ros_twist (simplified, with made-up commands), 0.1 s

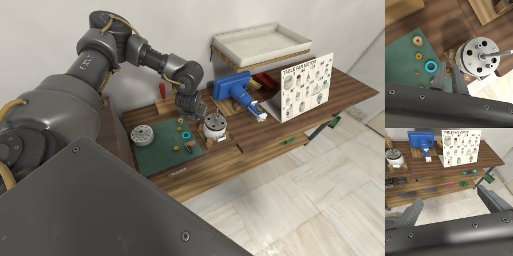R 450 -379 440, 72 42 -56, 66 -66 36, 110. L 538 293 176, 44 11 -89, 24 -97 0, 14. Base. Head 33 52. Camera 114 41 719, 52 34 -79, 54 -84 0

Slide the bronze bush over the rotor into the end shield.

right_twist: {linear: {x: 0.000, y: 0.000, z: 0.000}, angular: {x: 0.00, y: 0.00, z: 0.00}}
right_gripper: {position: 0.110}
left_twist: {linear: {x: 0.110, y: -0.142, z: 0.142}, angular: {x: 0.04, y: 0.02, z: 0.64}}
left_gripper: {position: 0.009}
cmd_vel: {linear: {x: 0.000, y: 0.000}, angular: {z: 0.00}}
head: {pan: 0.00, tilt: 0.00}
